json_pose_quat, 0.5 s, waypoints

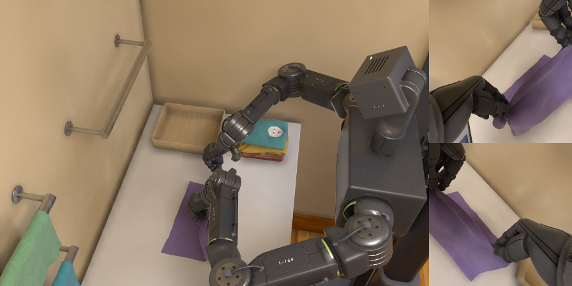R 479 -143 954, -17 -1 -99, 98 9 -17, 0, tips 12 37 103, 18 43 106, 3 41 105, -11 38 102, -24 40 91. L 484 29 954, -16 2 -99, -98 9 16, 0, tips 14 -36 105, 19 -46 106, 3 -41 106, -11 -38 103, -23 -40 92. Base. Camera 302 765 2121, 13 -65 -75, -98 -20 0
{"right": {"position": [0.479, -0.143, 0.954], "rotation": [0.058, -0.673, -0.735, 0.061], "gripper": 0.000, "thumb": [0.012, 0.037, 0.103], "index": [0.018, 0.043, 0.106], "middle": [0.003, 0.041, 0.105], "ring": [-0.011, 0.038, 0.102], "little": [-0.024, 0.040, 0.091]}, "left": {"position": [0.484, 0.029, 0.954], "rotation": [0.053, 0.670, -0.738, -0.061], "gripper": 0.000, "thumb": [0.014, -0.036, 0.105], "index": [0.019, -0.046, 0.106], "middle": [0.003, -0.041, 0.106], "ring": [-0.011, -0.038, 0.103], "little": [-0.023, -0.040, 0.092]}, "base": [0.000, 0.000, 0.000]}

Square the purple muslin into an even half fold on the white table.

{"right": {"position": [0.425, -0.143, 0.963], "rotation": [0.080, -0.671, -0.733, 0.082], "thumb": [0.017, 0.066, 0.085], "index": [0.016, 0.023, 0.096], "middle": [0.004, 0.031, 0.100]}, "left": {"position": [0.429, 0.028, 0.964], "rotation": [0.075, 0.668, -0.735, -0.084], "thumb": [0.015, -0.055, 0.098], "index": [0.016, -0.033, 0.102], "middle": [0.004, -0.035, 0.102]}}
